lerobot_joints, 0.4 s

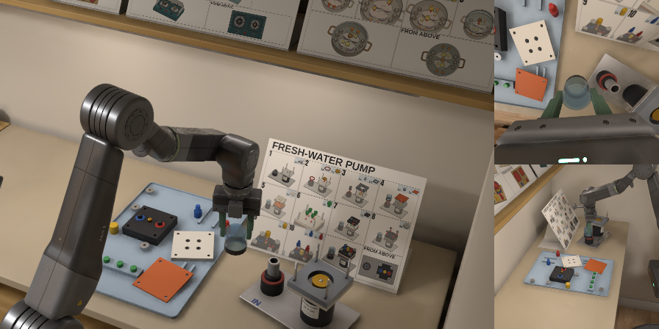R joints 21 39 78 0 63 -28, 534 -255 164, 0 0 -100, 12 -99 0, 52. Torso joints 532. Base. Camera -711 -540 1219, 81 17 -56, 23 -97 4
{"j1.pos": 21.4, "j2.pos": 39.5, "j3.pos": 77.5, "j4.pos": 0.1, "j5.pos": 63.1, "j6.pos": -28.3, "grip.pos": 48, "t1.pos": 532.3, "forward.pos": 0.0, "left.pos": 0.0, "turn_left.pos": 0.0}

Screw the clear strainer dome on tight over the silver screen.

{"j1.pos": 30.0, "j2.pos": 43.3, "j3.pos": 68.7, "j4.pos": -0.1, "j5.pos": 68.0, "j6.pos": -36.8, "grip.pos": 33, "t1.pos": 532.3, "forward.pos": 0.0, "left.pos": 0.0, "turn_left.pos": 0.0}
